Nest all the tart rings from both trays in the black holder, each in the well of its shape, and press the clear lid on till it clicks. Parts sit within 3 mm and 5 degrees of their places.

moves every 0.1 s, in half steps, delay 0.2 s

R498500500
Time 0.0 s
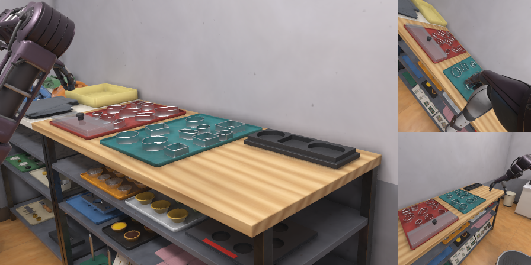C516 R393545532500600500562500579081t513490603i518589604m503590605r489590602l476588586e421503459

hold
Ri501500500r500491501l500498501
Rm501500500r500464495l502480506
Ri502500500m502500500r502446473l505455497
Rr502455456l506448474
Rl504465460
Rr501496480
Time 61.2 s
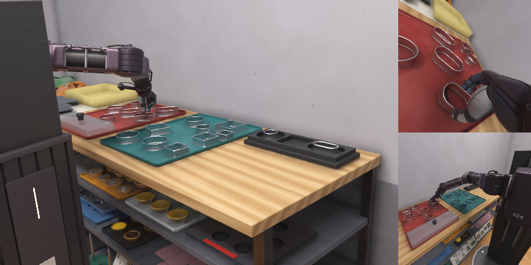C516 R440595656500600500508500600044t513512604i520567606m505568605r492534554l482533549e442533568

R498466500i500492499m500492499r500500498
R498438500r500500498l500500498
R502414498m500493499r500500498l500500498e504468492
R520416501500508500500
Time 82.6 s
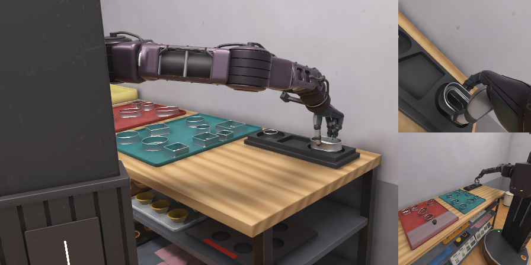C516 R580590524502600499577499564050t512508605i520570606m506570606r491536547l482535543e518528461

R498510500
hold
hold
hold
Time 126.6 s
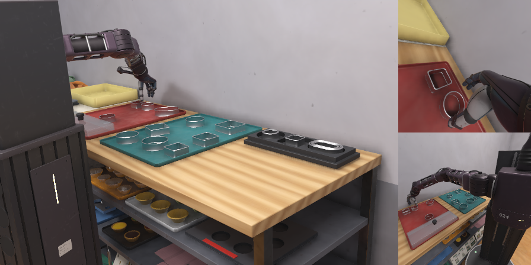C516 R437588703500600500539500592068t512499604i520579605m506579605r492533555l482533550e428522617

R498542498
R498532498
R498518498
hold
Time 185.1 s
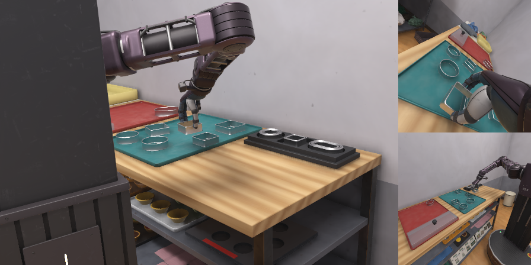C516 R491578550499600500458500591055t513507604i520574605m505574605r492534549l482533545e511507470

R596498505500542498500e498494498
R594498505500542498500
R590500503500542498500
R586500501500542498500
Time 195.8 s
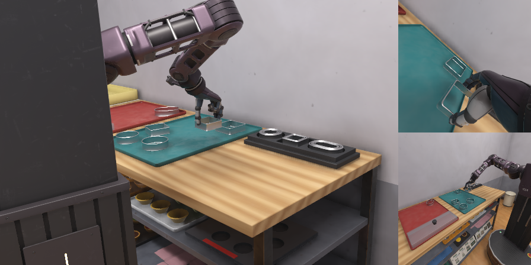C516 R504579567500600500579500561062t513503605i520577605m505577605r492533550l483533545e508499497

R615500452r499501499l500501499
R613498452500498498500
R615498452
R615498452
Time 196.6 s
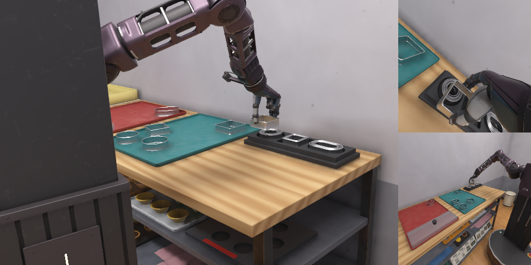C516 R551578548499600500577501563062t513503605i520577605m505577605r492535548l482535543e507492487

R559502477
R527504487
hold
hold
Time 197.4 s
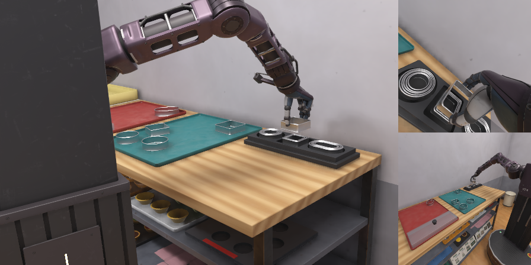C516 R564579543500600500577500564062t513503605i520577605m505577605r492535547l482535543e510499484

hold
hold
R494498502
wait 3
R496512504492500494500
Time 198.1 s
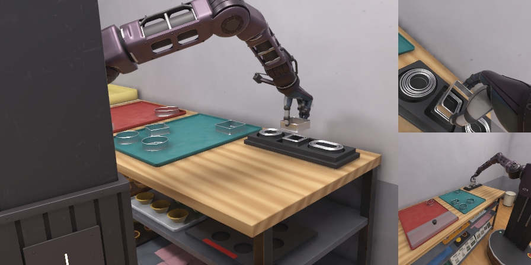C516 R564579543500600500577500564062t513503605i520577605m505577605r492535547l482535543e510499484

R494524506487500487500
R492532506
R492528502
R494518498
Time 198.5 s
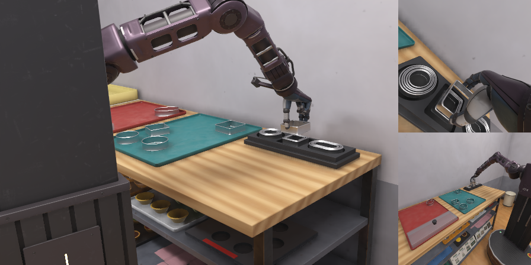C516 R563583544505600494577500564062t513503605i520577605m505577605r492535547l482535543e508496492

R496512498
R498506498
R498504498
R498504498i501495500m499493499r500501499
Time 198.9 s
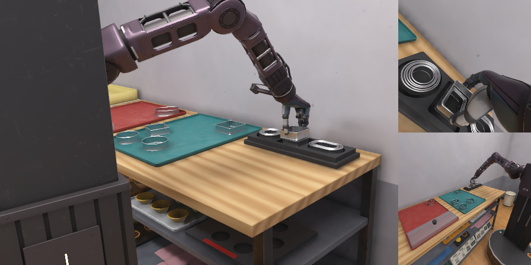C516 R563586544505600494577500564062t513503605i520577605m505577605r492535547l482535543e508498494

R496508500
R496508502
hold
hold
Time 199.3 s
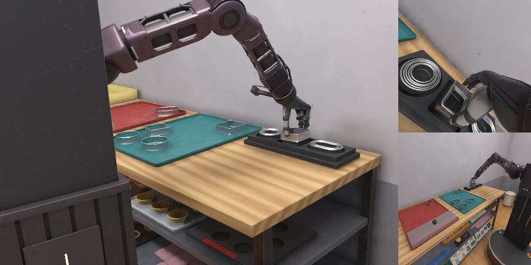C516 R564587543505600494577500564062t513502605i520577605m505576605r492536547l482535543e509499495

hold
R496508498504500504500
R496518496508498508500
R496524498506498508500e511530491
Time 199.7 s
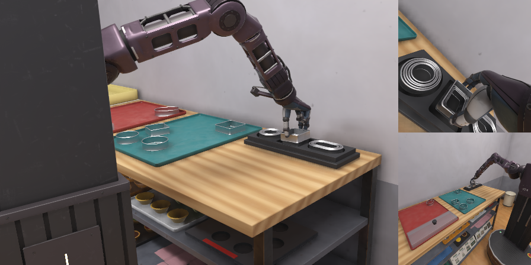C516 R564588543505600495577500564062t513502605i520577605m505576605r492536547l482535543e509499494

R496518500
R496510502500500500500
hold
hold
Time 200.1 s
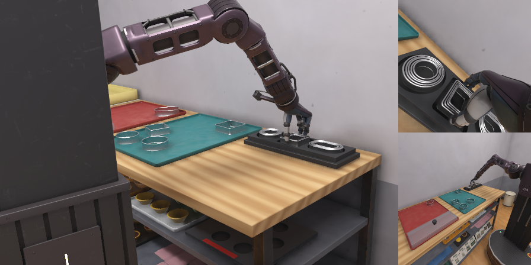C516 R564592543501600498577501564062t513502605i520577605m505576605r492536547l482535543e510503494

hold
R496500500t500506500i500498500m500497500
Rt501500500i500499500m500499500
Rt500498500i500502500m500502500
R494494500t500496500i500504500m500504500
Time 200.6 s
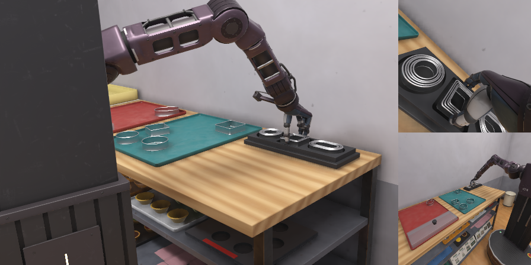C516 R564592543501600497577501564063t513502605i520577605m505577605r492536547l482535543e510503494

R492474502t500491499i500511500m500511500r500500501l500500501
R486452505500498500500i499507500r500499505l501498502
R463442520500488500500i499504500m500506500r500499504l500498504
R434448535500478500500t500498500i500501500l500499503
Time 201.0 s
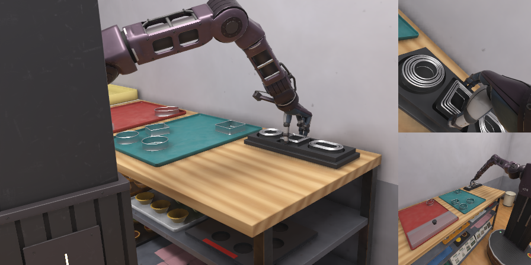C516 R563588544501600498576501565080t513494604i520586605m505586605r492535548l482535543e509500492

R411468551500472500500i500501500r500498503l500500502
R399486559502468500500r500498503l500501503e487474513
R395498560502466502500e498496500
R395500558502466502500r500500502l500500502
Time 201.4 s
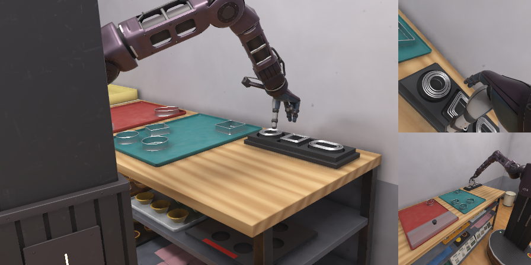C516 R549581552502600497564501577081t513491604i520587605m505587605r492533553l482533547e506491494

R395500558500466502500
R393502560500464502500r500501502l501499501
R393500560502464502500
R395502558502466500500
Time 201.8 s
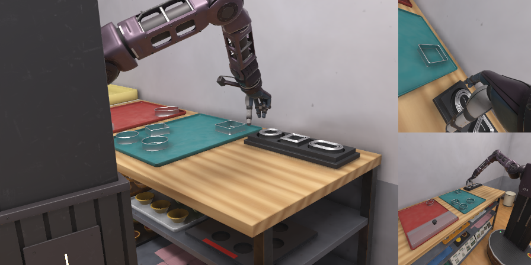C516 R532581562502600498548501588081t513492604i520587605m505587605r492533554l482534549e507493494

R395500558502466500500
R397500561500466502500
R397500561500464502500
R397500559500466502500
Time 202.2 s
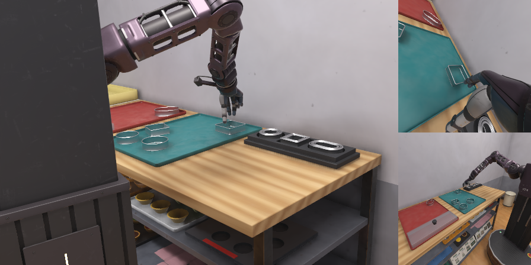C516 R512581574502600500526500597081t513492604i520587605m505587605r492533556l483533550e507496499

R395500558500466500500
R397500559502466500500
R397500559502466502500
R397498559502466502500
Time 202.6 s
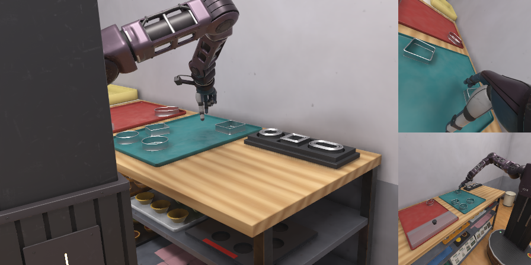C516 R489581587501600499500501600081t513492604i520587605m505587605r492534556l483533550e505501509

R397498559500466500500
R399500561500466500500
R401504559500466502500
R405508555502468502500
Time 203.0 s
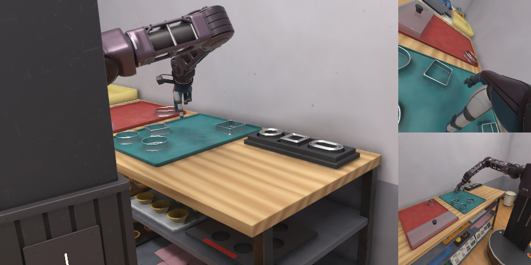C516 R472581597501600500480501598081t513492604i520587605m505587605r492534556l483533550e503513519

R430522538502476500500
R457534522502486500500
R479530509
hold
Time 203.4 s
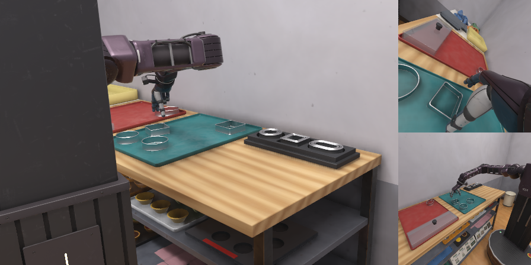C516 R456585607500600500461500592081t513492604i520587605m505587605r492534556l483533550e497528528

hold
R500500498
hold
hold
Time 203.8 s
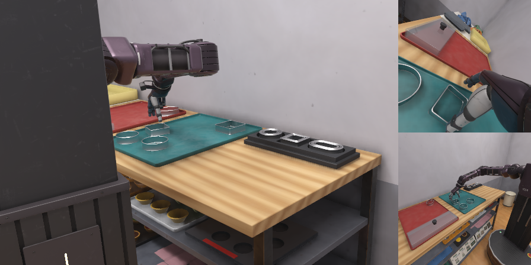C516 R455587608500600500461500592081t513492604i520587605m505587605r492534556l483533550e496529529

hold
hold
hold
R500498496
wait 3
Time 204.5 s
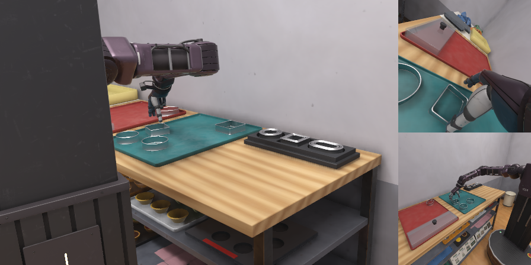C516 R455587607500600500461500592081t513492604i520587605m505587605r492534556l483533550e497529529

R500520498500498498500
R500538498
R498546498
R498536500
R498520500
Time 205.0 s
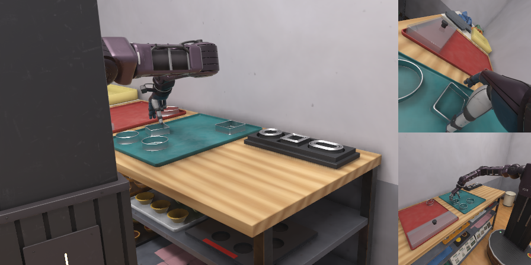C516 R456592607500600500460500592081t513492604i520587605m505587605r492534556l483533550e496531529

hold
hold
hold
Rt500507500i500490500m500495500
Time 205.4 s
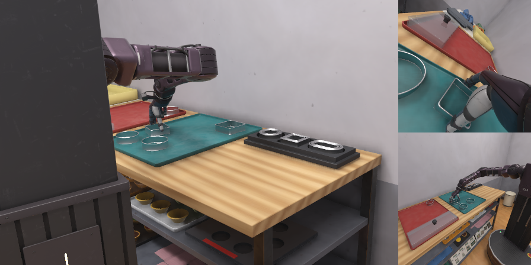C516 R455595607500600500460500592081t513492604i520587605m505587605r492534556l483533550e495532530

hold
Rt500506500i500497499m500495500
Rt499500500i500503500m500495500
Rm500495500
Rt500507501i500494501m500498500r500500499
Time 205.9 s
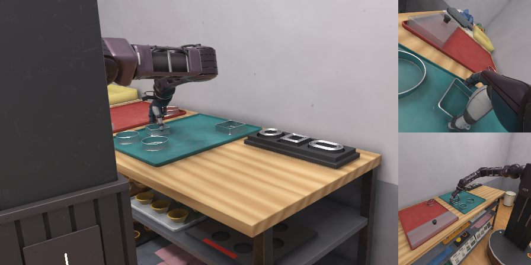C516 R455595607500600500460500592073t513497604i520582605m505581605r492534556l483533550e495532530

Rt501514501i500491500m500498500r500500498l500500498
Rt501517501i500490500m500496500r500500497
R498486498m500495500
R500462498m500494500r500500498l500500498
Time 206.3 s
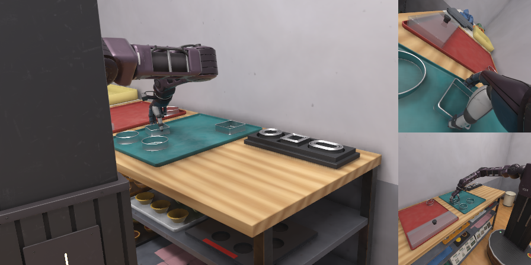C516 R455595607500600500460500592069t513499604i520580605m505581605r492533553l482533548e495532530

R508434492500502500500r500500498
R521412485500506500500r500500498l501500498
R544418470500516500500
R571446454500526500500t501514501i499492501r500500498l500501498
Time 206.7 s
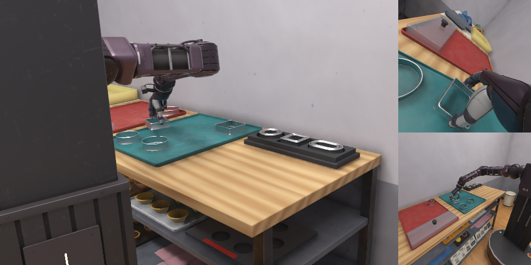C516 R457585606501600500462500592069t513499604i520580605m505580605r492533551l482533546e498526527

R591478443498532500500e531414440
R599492439500534500500e525422437
R601496437500534500500i499491501r500501498l500500498e517428441
R599500437500534500500e511434445
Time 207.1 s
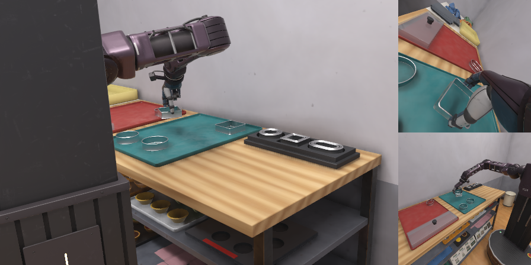C516 R473578597500600500480500598069t513499605i520580605m505580605r492533550l482534545e504510517

R599500437498534500500
R597500439498534500500
R599500439498534500500t500513501r499501499l500501500
R599500439500536500500
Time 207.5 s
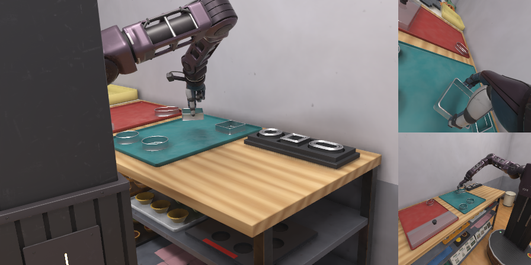C516 R493578585500600500503500600069t513499605i520580605m505580605r492534548l482534543e505498506

R599498439500536500500
R599498439500534500500
R599498439498534498500
R599500439498534498500
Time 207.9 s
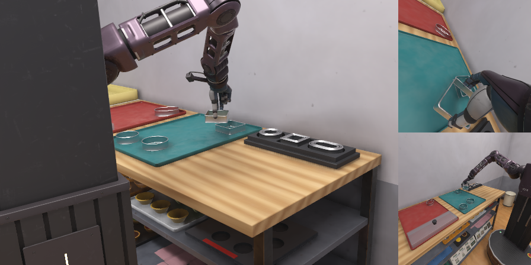C516 R513578573499600500526500596069t512499605i520579605m505580605r491535547l482535543e506493497

R599500439500536498500
R597500439500534500500e501494484
R597500439500534500500
R599498439498534498500
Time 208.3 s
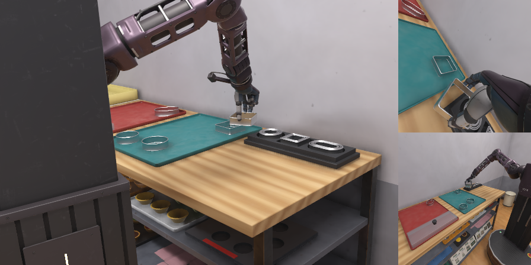C516 R535578560499600500550500587069t512499605i520579605m505580605r491535547l482535543e506490492

R599498441498536498500
R597498441500534498500
R589500445500532500500
R575502452500526500500
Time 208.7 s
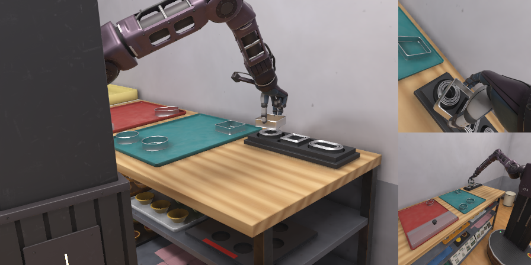C516 R555578548500600500569500573069t512499605i520579605m505580605r491535547l482535543e507493488

R550502471498518500500
R525502485498510498500
R504502498
R496500502500500498500
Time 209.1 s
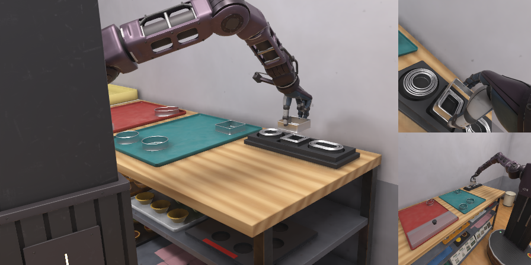C516 R564579543499600499576501565069t512499605i520579605m505580605r491535547l482535543e510498484

hold
hold
hold
hold
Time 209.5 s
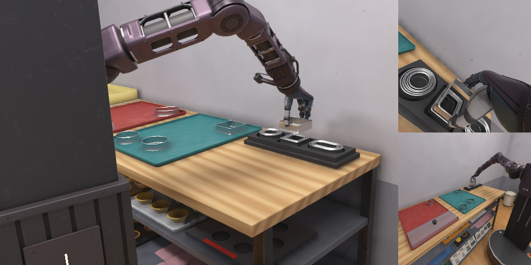C516 R564579543500600500576500565069t512499605i520579605m505580605r491535547l482535543e510498485

hold
R494498502
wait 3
R496512506494502494500
R493524510489504489500
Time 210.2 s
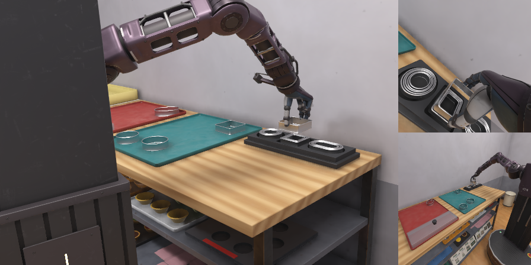C516 R564579543500600500576500565069t512499605i520579605m505580605r491535547l482535543e509498485

R491532510
R494528504
R496520498
R498512496
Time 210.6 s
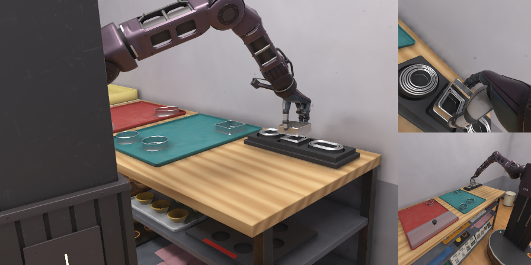C516 R563584544504600494577500563069t512499605i520579605m505580605r491535547l482535543e507496496

R498506498
R498504498
R496506500
R496508500
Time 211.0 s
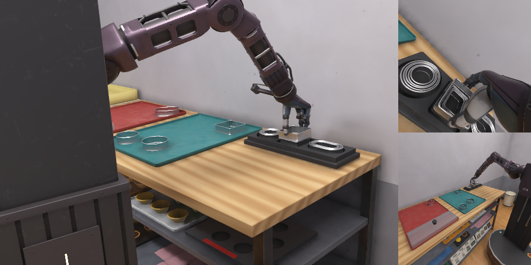C516 R564586544504600495577500563069t512499605i520579605m505580605r491535547l482535543e508497497

R496508500
hold
R494500500
hold
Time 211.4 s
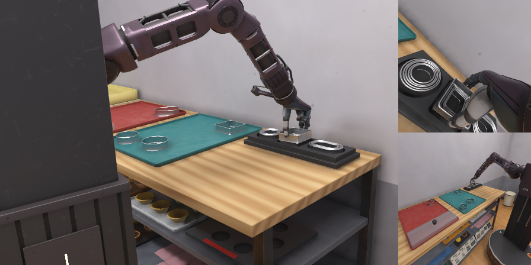C516 R564588544504600495577500563069t512499605i520579605m505580605r491535547l482535543e508498498

hold
hold
hold
hold
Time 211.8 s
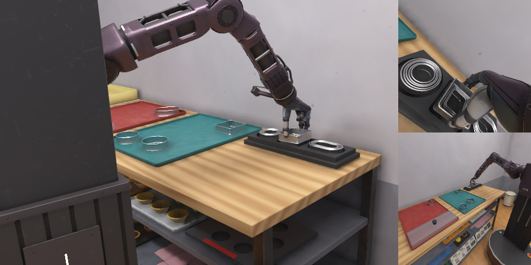C516 R564588544504600495577500563069t512499605i520579605m505580605r491535547l482535543e507498498

hold
R494500500
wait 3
R498508498504500502500
R498518496508502506500
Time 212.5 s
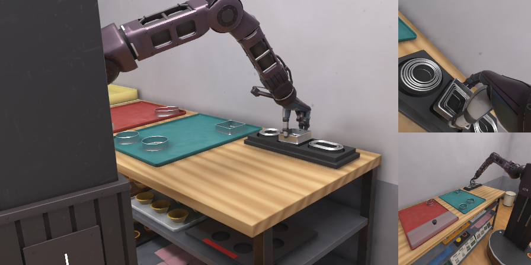C516 R563588544504600495577500563069t512499605i520579605m505580605r491535547l482535543e507497499

R498522498
R496516498
R496508502
hold
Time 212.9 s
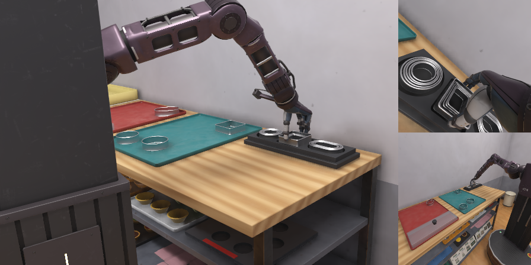C516 R564591543501600498578500563069t512499605i520579605m505580605r491535547l482535543e509502496

R496500500
hold
hold
hold
